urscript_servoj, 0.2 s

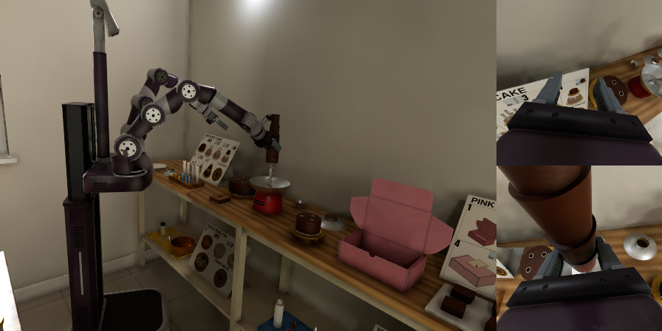R joints 5 36 5 80 72 27 90, 697 -143 312, 73 38 -57, 46 -89 1, 60. L joints 26 18 0 106 -104 -28 -96, 577 331 350, 80 -11 -59, -13 -99 1, 62. Torso joints 735. Base. Camera 128 -1441 543, 32 92 -23, 95 -31 7
servoj([0.0835, 0.6206, 0.0857, 1.3892, 1.2646, 0.4783, 1.5649]) # right
rq_move(91) # right
servoj([0.4586, 0.3213, -0.0016, 1.8525, -1.8106, -0.4862, -1.6747]) # left
rq_move(86) # left
set_torso([0.735])
set_base([0.000, 0.000, 0.0000])

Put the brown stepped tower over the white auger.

servoj([0.0856, 0.6234, 0.1350, 1.3904, 1.3666, 0.4664, 1.4504]) # right
rq_move(118) # right
set_base([0.000, 0.000, 0.0001])
